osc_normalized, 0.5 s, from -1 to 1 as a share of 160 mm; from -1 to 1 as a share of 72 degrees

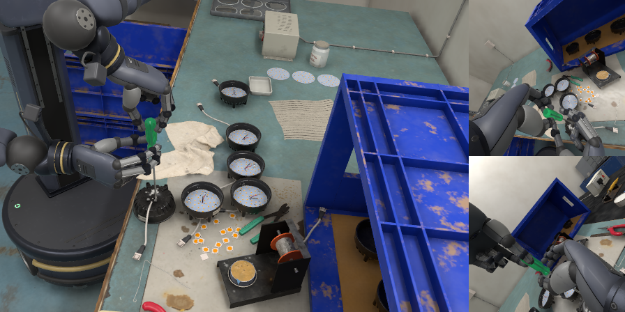R 601 -42 200, 8 100 0, 100 -8 0, 25, tips 15 28 124, 24 68 126, 6 68 125, -10 42 58, -22 40 53. L 601 -37 250, 1 1 -100, -34 -94 -1, 10, tips 14 -34 124, 25 -59 125, 6 -59 125, -10 -43 56, -22 -42 50. Camera 1139 -360 743, -52 53 -67, 65 75 9

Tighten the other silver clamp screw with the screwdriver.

[0.008, 0.015, 0.006, 0.000, 0.000, 0.000, 0.44, 0.000, 0.000, 0.000, 0.000, 0.000, 0.000, 0.000, 0.000, 0.000, 0.001, 0.001, 0.009, 0.003, -0.008, 0.028, 0.007, 0.023, -0.001, -0.004, -0.003, -0.020, 1.00, 0.005, 0.013, 0.013, 0.000, 0.000, 0.000, -0.004, -0.008, 0.001, 0.000, 0.000, 0.000, 0.000, 0.000, 0.000]
